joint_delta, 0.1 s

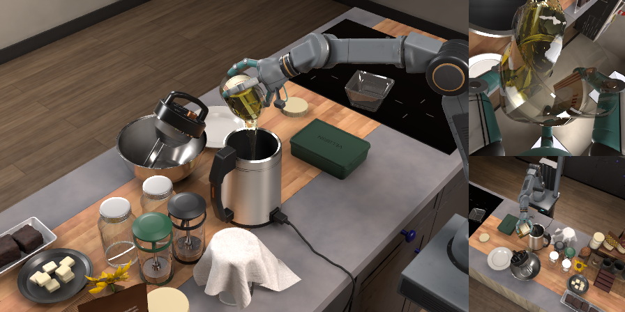R joints -14 22 82 28 29 -54, 716 233 320, 70 43 -57, 45 35 82, 103, tips 0 -70 146, 46 28 145, -48 28 147. Torso joints 593. Camera -213 1278 1235, 52 -58 -63, -74 -67 1

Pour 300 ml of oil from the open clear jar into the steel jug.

R498500496491503498485t500525501i501494500m508477498
